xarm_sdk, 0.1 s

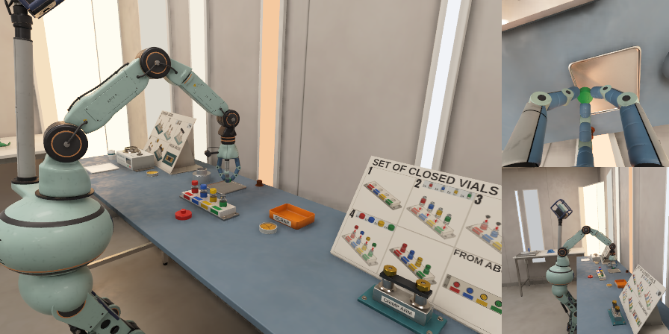R 528 -165 61, 0 0 -100, 77 64 0, 19, tips 0 -18 146, 15 9 146, -15 8 146. Base. Camera -399 -1100 491, 72 63 -28, 66 -75 2
arm.set_servo_cartesian([528.0, -164.6, 60.9, 180.0, 0.0, 129.6])
arm.set_gripper_position(114)
arm.move_thumb(0.0, -18.2, 146.0)
arm.move_index(15.2, 8.5, 145.9)
arm.move_middle(-14.8, 8.4, 146.1)
base.move(0.0, 0.0, 0.0)

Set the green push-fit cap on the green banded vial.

arm.set_servo_cartesian([509.2, -180.9, 99.6, 180.0, -0.1, 132.0])
arm.set_gripper_position(26)
arm.move_thumb(0.0, -10.2, 142.6)
arm.move_index(4.1, 2.5, 140.1)
arm.move_middle(-3.6, 2.0, 140.2)
base.move(0.0, -0.1, 0.0)
